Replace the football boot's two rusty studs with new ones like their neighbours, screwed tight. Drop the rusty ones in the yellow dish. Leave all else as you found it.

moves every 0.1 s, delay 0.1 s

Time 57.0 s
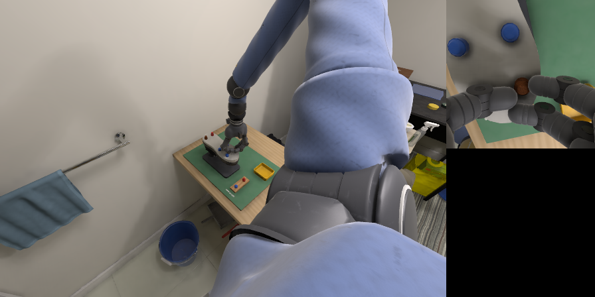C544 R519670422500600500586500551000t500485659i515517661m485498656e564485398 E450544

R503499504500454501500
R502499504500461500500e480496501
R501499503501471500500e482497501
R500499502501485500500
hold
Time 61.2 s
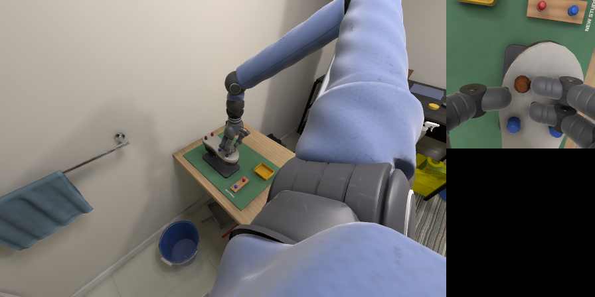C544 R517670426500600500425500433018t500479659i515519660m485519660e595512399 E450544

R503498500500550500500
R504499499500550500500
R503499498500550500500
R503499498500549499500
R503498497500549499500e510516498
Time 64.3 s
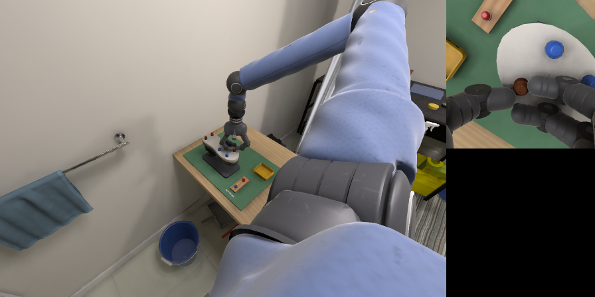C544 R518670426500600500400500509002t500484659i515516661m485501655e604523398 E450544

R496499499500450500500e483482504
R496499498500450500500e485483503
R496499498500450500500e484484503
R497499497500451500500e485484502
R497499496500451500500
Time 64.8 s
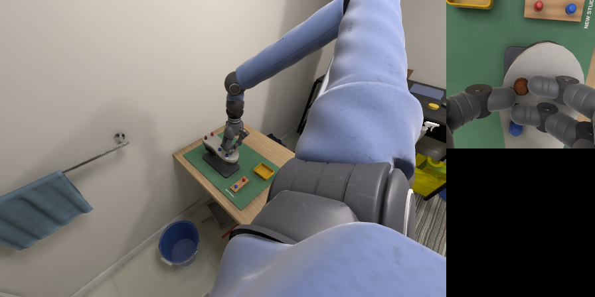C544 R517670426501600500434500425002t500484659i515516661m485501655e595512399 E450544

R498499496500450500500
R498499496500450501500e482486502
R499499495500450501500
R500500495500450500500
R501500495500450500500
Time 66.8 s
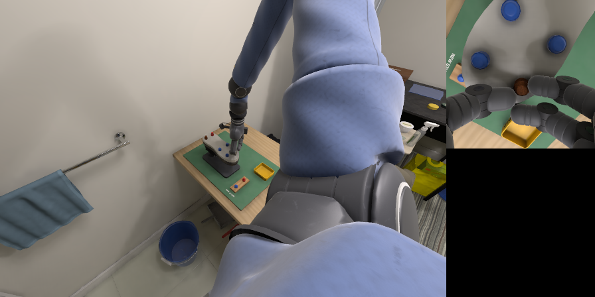C544 R520670424500600500524500597002t500484659i515516661m485501655e552480397 E450544

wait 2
Rt500506496i500492496
Rt500501500i500499500
Rt500499500i500501500m500501500
Rt500497500i500503500m500503500
Rt500496500i500505500m500505500
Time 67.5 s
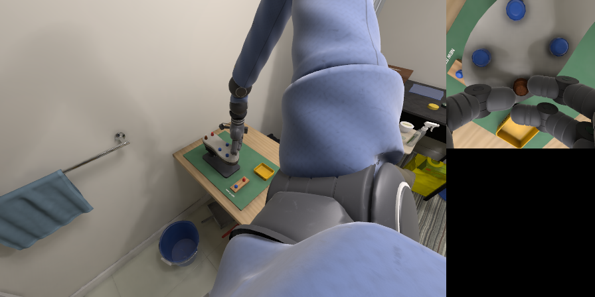C544 R520670424500600500521500598003t500483659i515516661m485501655e551480397 E450544

Rt500494500i500506500m500511502
Rt500497500i500502500m500514504
Rt500499500i500499500m500512504
Rt500501500m500508503
hold
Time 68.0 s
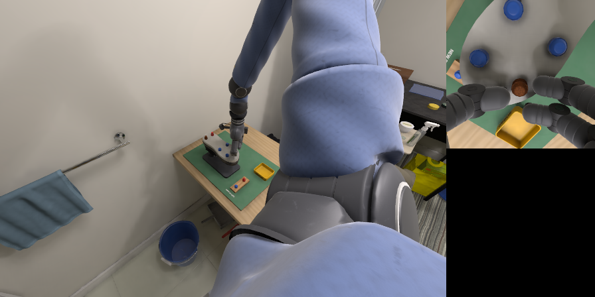C544 R520671424500600500522500598017t500478659i515521661m485515658e551480396 E450544

R500498499t500501500m500502501
R500496499
R500495498500506500500
R500497497500520500500
R499498496500533500500
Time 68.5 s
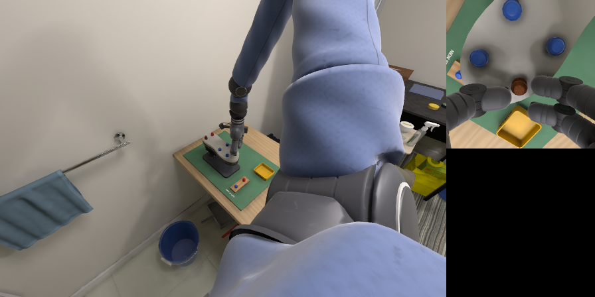C544 R520670424500600500525500597017t500479659i515519661m485519660e552480396 E450544

R498498496501543500500e521512504
R497499496501548500500e521513504
R497499496500549500500e523515504
R497498497500548500500e523516504
R497498498500547500500
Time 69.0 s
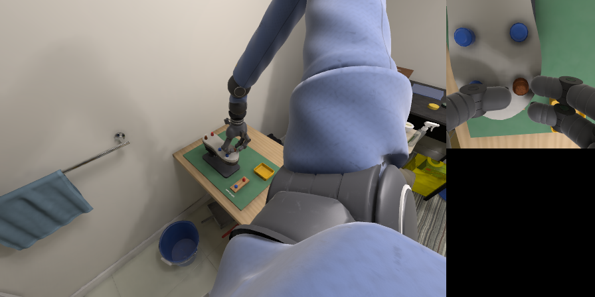C544 R519670422500600500587500550017t500479659i515519661m485519660e563484397 E450544

R497499498500547500500
R497499498500548500500e518517504
R496498499501548500500
R497498500501548500500
R497498501500549500500
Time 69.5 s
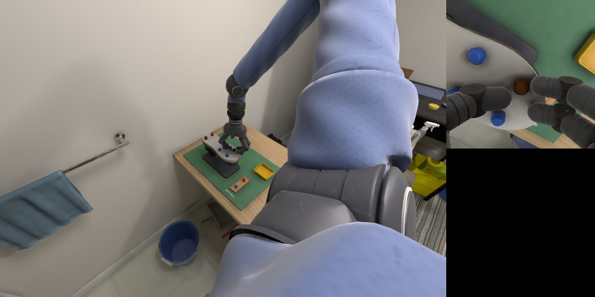C544 R518670422500600500596500470017t500479659i515519661m485519660e575492398 E450544

R498499501500550500500e516519503
R499499501500550500500
R499498501500550499500
R499498501500550500500
R500499502500550500500
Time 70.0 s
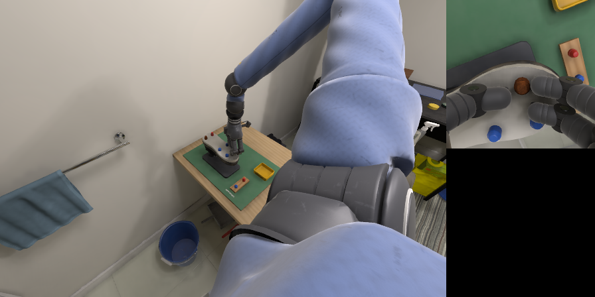C544 R516670424500600500523500403017t500479659i515519661m485519660e585501399 E450544

R501499502500550500500e515519501
R501498502500550499500
R501499501500544499500
R501501500501533500500
R502502499501522500500
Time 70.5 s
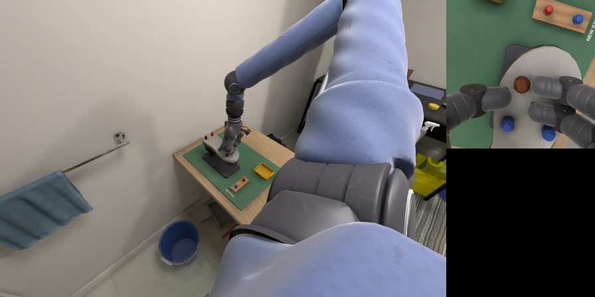C544 R516670426500600500437500423017t500479659i515519661m485519660e594510399 E450544

R501501499500513500500
R500500499500508500500
R500499498500504500500
R500499498
Ri500501500
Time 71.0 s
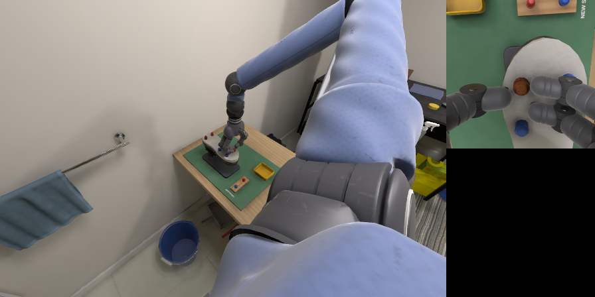C544 R517671426500600500419500441017t500479659i515519660m485519660e597514399 E450544

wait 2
R500499498t500505500i500495500m500495500
hold
Rt500505500m500495500
R500499498t500499500i500499500m500495500
Rm500495500
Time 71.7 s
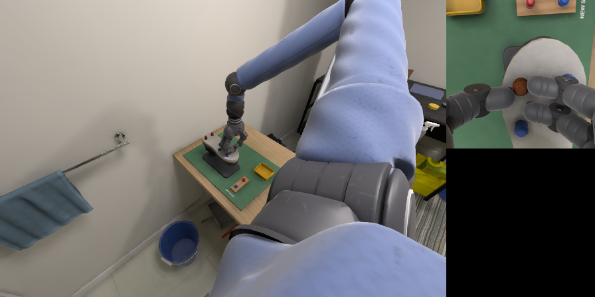C544 R517671426500600500419500441009t500483659i515516661m485514660e597514399 E450544

R500500498501499500500i500500499m500495500
Rm500495500
R501499498500499500500t500504498i500497499m500499499
R501499498500496499500
R500499498500492499500t500505498i500496499m500500499
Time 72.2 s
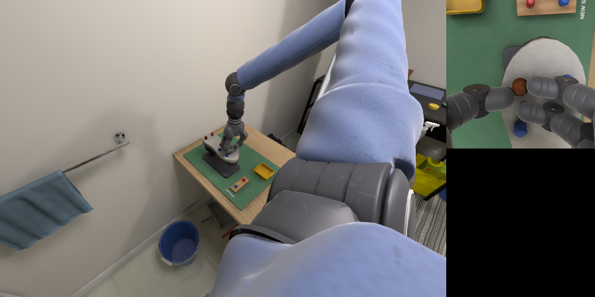C544 R517671426500600500420500440007t500482659i515515660m485508659e597514399 E450544

R499499497500484500500i500495499m500499499
R499499497501475500500t500505497i500495498
R499499496501463500500t500506497i500494498m500498499e486488502
R499499496500454500500e483483502
R499499495500450500500t500507497i500493497m500498499
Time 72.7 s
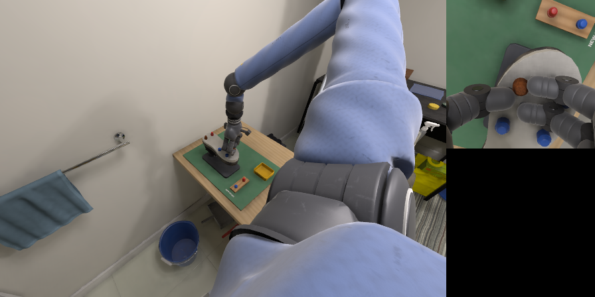C544 R516671425500600500457500410006t500483659i515516660m485507658e592509399 E450544

R500499495500449500500
R501499495500449500500t500508496i500492497m500498499
R501499495500450500500e482486501
R502499496500451500500t500509495i500490496m500498499e481486501
R502500496500452500500e481487501
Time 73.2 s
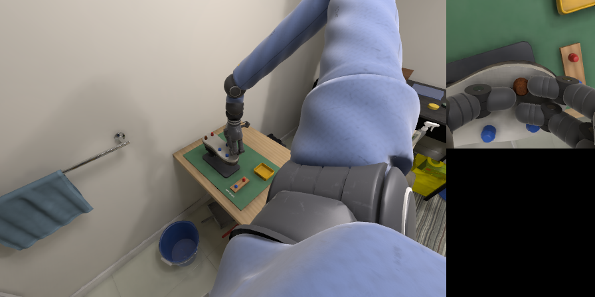C544 R516671423500600500548500413004t500484659i515516660m485505657e583500399 E450544

R503500496500452500500t500509495i500488495m500498499
R503500497500451500500
R503500498500451500500
R503500499500452500500e479488500
R503500499500452500500
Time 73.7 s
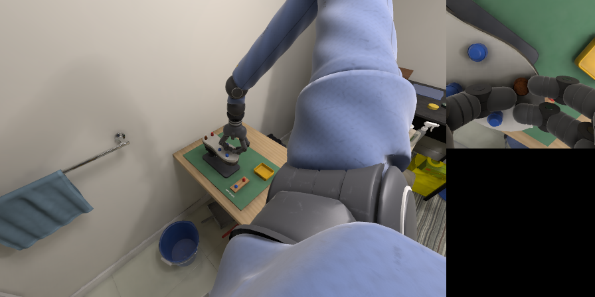C544 R518671422500600500599500485003t500484659i515516661m485503656e573491399 E450544

R503500500499451500500
R503500500499452500500
R503499501500458500500e481494501
R502499501500466500500
R501499500500480500500
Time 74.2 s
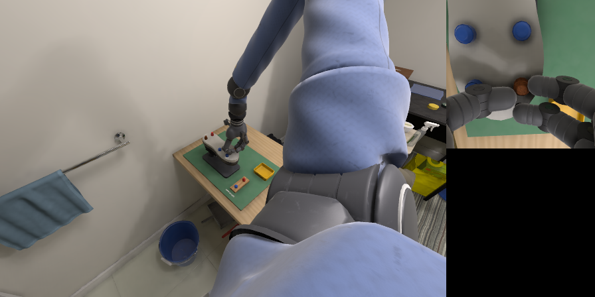C544 R520671422501600500576499565003t500484659i515516661m485503656e561484398 E450544

R500499500500492500500
hold
hold
R500498499
hold
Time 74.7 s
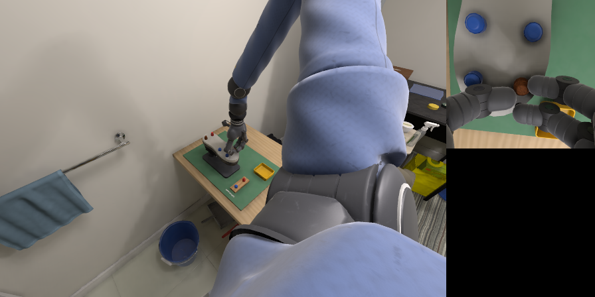C544 R520671423501600500567500574003t500484659i515516661m485503656e558483397 E450544

R500497499
Rt500508496m500500501
R500497499t500507497i500489495m500501501
R500497499t500506497i500490495m500502501
R500497498t500505497i500491495m500502501
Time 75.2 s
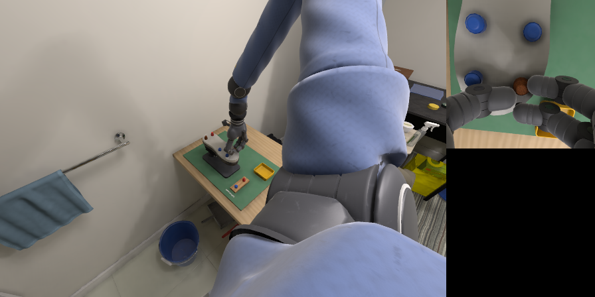C544 R520670423501600500568500574003t500484660i515516661m485503657e559483397 E450544

R500496498i500491496
R500496498
R500495498
R500492499
R500490499
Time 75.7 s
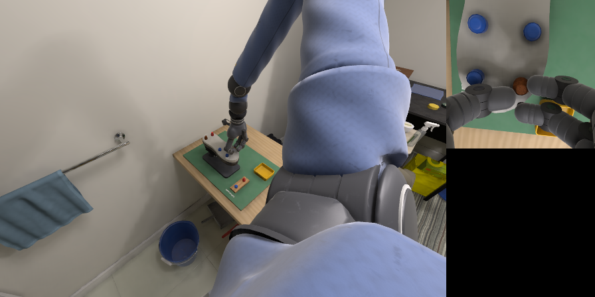C544 R520669422501600500568500574004t500484660i515516661m485505658e559482396 E450544

R500488498
R500486498
R500487498e500494496
R500489499e500495497
R500493499e500499500
